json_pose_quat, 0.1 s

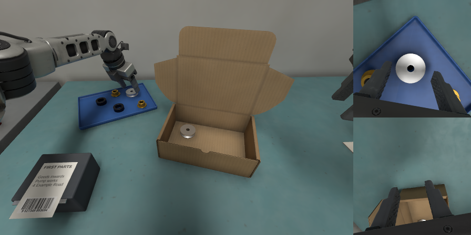R 426 -238 223, 17 -1 -99, -98 3 -17, 41. L 658 334 44, 29 -9 -95, -28 -96 0, 63. Base. Head 12 42. Camera 122 18 407, 73 16 -67, 21 -98 0
{"right": {"position": [0.426, -0.238, 0.223], "rotation": [0.059, -0.692, 0.716, -0.063], "gripper": 0.041}, "left": {"position": [0.658, 0.334, 0.044], "rotation": [0.024, 0.978, -0.142, 0.153], "gripper": 0.063}, "base": [0.000, 0.000, 0.000], "head": [0.216, 0.734]}

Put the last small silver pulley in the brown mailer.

{"right": {"position": [0.426, -0.237, 0.223]}, "left": {"position": [0.658, 0.334, 0.021]}}
